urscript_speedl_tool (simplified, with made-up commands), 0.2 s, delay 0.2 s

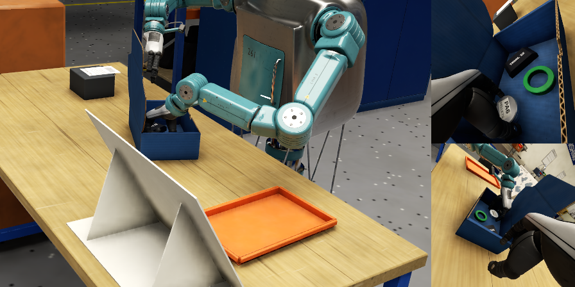R -132 637 1934, 0 99 -13, -2 -13 -99, 24, tips 15 19 124, 15 74 125, 6 44 74. L -91 745 1677, -1 100 0, 85 1 -53, 39, tips 15 -9 124, 15 -84 125, 6 -43 74. Base. Camera 765, 4 40 92, 100 -9 0

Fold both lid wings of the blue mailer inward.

right: speedl(in_tool([0.000, 0.000, 0.000, 0.00, 0.00, 0.00]), a=5)
right: rq_move(191)
right: set_thumb([0.000, 0.000, 0.000])
right: set_index([0.000, 0.000, 0.000])
right: set_middle([0.000, 0.000, 0.000])
left: speedl(in_tool([-0.002, -0.001, -0.181, 0.00, 0.00, 0.00]), a=5)
left: rq_move(150)
left: set_thumb([0.000, 0.000, 0.000])
left: set_index([0.000, 0.000, 0.000])
left: set_middle([0.000, 0.000, 0.000])
set_base([0.000, 0.000, 0.00])
